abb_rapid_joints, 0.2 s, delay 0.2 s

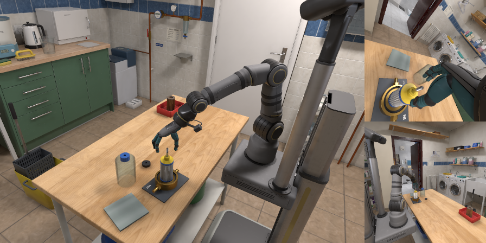R joints -59 6 -9 108 -7 29 14, 359 361 1008, 0 2 -100, 75 67 1, 57, tips 13 3 105, 18 73 106, 3 73 105. Torso joints 510. Base. Camera -34 975 1558, 41 -76 -50, -86 -50 6
MoveAbsJ [-59.1,5.9,-9.3,107.7,-7.0,29.5,13.7], vmax, fine, tool0;
g_MoveTo 57.3;
Set_thumb [12.8,2.9,104.9];
Set_index [17.9,72.9,105.8];
Set_middle [3.1,72.7,105.4];
Set_torso [509.7];
Set_base [0.0,0.0,0.0];

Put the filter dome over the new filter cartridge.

MoveAbsJ [-53.2,18.2,-8.4,85.6,1.3,38.8,2.8], vmax, fine, tool0;
g_MoveTo 71.9;
Set_thumb [12.8,-3.5,104.7];
Set_index [17.8,80.8,105.6];
Set_middle [3.2,81.6,105.3];
Set_base [0.0,-0.1,0.0];
